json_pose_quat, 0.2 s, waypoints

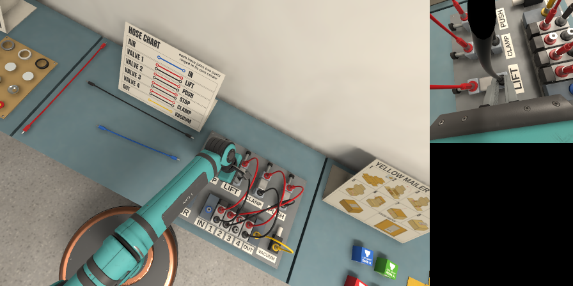R 636 -105 89, 16 -52 -84, -96 -29 0, 13. Base. Camera 369 -26 961, 33 9 -94, 68 -72 17
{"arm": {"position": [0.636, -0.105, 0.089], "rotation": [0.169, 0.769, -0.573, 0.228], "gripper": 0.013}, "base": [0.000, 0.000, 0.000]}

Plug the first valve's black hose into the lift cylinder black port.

{"arm": {"position": [0.636, -0.106, 0.076], "rotation": [0.165, 0.771, -0.575, 0.219], "gripper": 0.000}}
